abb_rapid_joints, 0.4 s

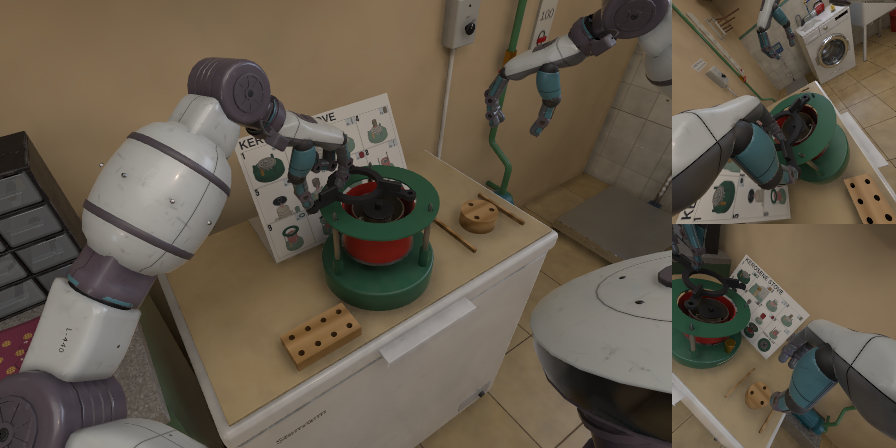R joints 151 73 -75 114 98 -87 25, 629 -338 323, -1 0 -100, 94 34 -1, 56, tips 22 19 153, 34 96 155, 9 96 155. L joints 131 43 -61 102 110 -82 -13, 679 69 287, 1 -4 -100, -21 98 -4, 33, tips 21 -22 154, 22 -95 155, 8 -55 78. Torso joints 273. Camera 143 308 720, 68 -33 -66, -48 -88 -5
T_ROB_R: MoveAbsJ [150.5,72.5,-75.4,113.8,97.7,-87.3,24.7], vmax, fine, tool0;
T_ROB_R: g_MoveTo 56.4;
T_ROB_R: Set_thumb [21.5,19.2,153.2];
T_ROB_R: Set_index [34.0,96.0,154.9];
T_ROB_R: Set_middle [8.9,95.9,154.8];
T_ROB_L: MoveAbsJ [130.9,42.9,-61.0,102.1,110.4,-82.3,-12.9], vmax, fine, tool0;
T_ROB_L: g_MoveTo 33.0;
T_ROB_L: Set_thumb [21.3,-21.6,153.5];
T_ROB_L: Set_index [22.1,-94.5,154.6];
T_ROB_L: Set_middle [8.5,-55.4,78.3];
Set_torso [273.0];

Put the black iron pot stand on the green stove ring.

T_ROB_R: MoveAbsJ [150.5,72.6,-75.4,113.9,97.7,-87.3,24.7], vmax, fine, tool0;
T_ROB_R: g_MoveTo 56.5;
T_ROB_R: Set_thumb [21.5,18.7,153.2];
T_ROB_R: Set_index [34.0,95.9,154.9];
T_ROB_R: Set_middle [8.9,95.9,154.7];
T_ROB_L: MoveAbsJ [130.1,39.7,-61.3,102.1,111.1,-80.7,-14.8], vmax, fine, tool0;
T_ROB_L: g_MoveTo 17.5;
T_ROB_L: Set_thumb [24.5,-59.4,143.1];
T_ROB_L: Set_index [26.5,-60.8,146.1];
T_ROB_L: Set_middle [8.5,-55.5,78.2];
